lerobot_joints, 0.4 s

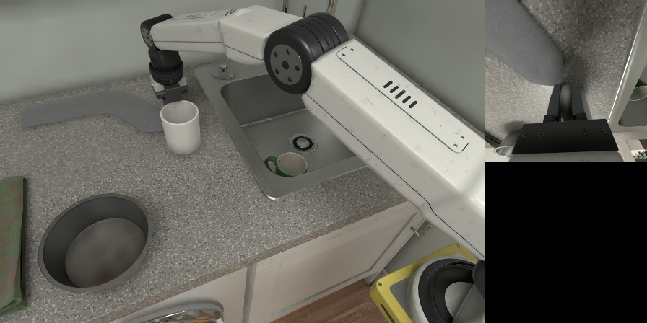R joints -20 69 43 0 68 21, 707 220 959, 1 0 -100, -1 -100 0, 14. Camera 112 317 1446, 60 -28 -75, -40 -92 3
{"j1.pos": -20.3, "j2.pos": 68.8, "j3.pos": 42.8, "j4.pos": -0.2, "j5.pos": 68.1, "j6.pos": 20.7, "grip.pos": 20}

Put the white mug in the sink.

{"j1.pos": -20.3, "j2.pos": 65.6, "j3.pos": 42.6, "j4.pos": -0.2, "j5.pos": 71.5, "j6.pos": 20.7, "grip.pos": 0}
